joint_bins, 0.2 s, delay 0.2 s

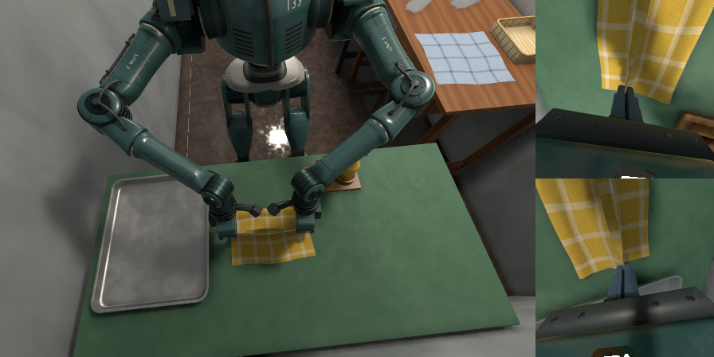R joints 84 33 -106 88 -109 63 -31, 548 -160 75, 27 0 -96, 96 5 27, 2. L joints 84 15 -106 77 -106 65 -29, 553 47 71, 26 -1 -97, -96 12 -25, 3. Torso joints 414. Base. Camera 714 -54 796, -42 2 -91, 11 99 -2

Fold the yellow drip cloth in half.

119 118 128 106 126 117 121 0 119 118 127 103 126 118 118 13 128 128 128 128
